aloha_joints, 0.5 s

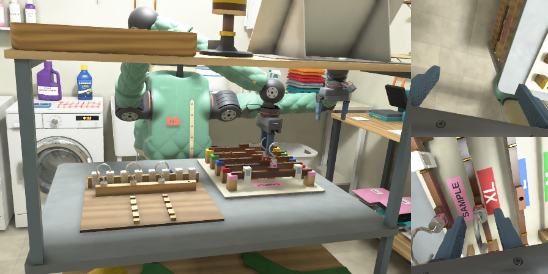R joints 135 0 -124 93 139 -64 158, 683 204 129, 0 0 -100, -100 3 0, 41. L joints 145 88 -116 119 106 -114 34, 516 565 208, 0 0 -100, 0 -100 0, 110. Torso joints 484. Base. Camera 1830 -344 500, -93 26 -26, 26 97 5
[2.532, 1.533, -2.023, 2.075, 1.854, -1.993, 0.593, 1.00, 2.351, 0.006, -2.173, 1.631, 2.425, -1.109, 2.758, 0.38, 0.484, 0.000, 0.000, 0.000]

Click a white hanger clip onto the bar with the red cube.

[2.532, 1.533, -2.023, 2.075, 1.854, -1.994, 0.594, 1.00, 2.363, 0.013, -2.160, 1.622, 2.433, -1.134, 2.756, 0.38, 0.484, 0.000, 0.000, 0.000]
